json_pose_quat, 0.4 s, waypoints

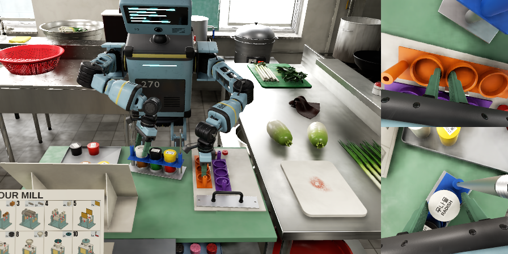R 501 -71 950, 14 -26 -96, -87 -50 0, 66. L 566 208 873, -1 0 -100, -100 0 1, 18. Base. Camera 1737 84 1733, -88 4 -47, 4 100 3
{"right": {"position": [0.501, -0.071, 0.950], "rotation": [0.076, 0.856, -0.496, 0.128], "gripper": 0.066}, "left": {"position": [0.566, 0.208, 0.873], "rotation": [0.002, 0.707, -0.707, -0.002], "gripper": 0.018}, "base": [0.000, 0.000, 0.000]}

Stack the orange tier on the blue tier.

{"right": {"position": [0.501, -0.071, 0.954], "rotation": [0.072, 0.854, -0.499, 0.128]}, "left": {"position": [0.566, 0.208, 0.878], "rotation": [0.004, 0.707, -0.708, -0.004], "gripper": 0.000}}
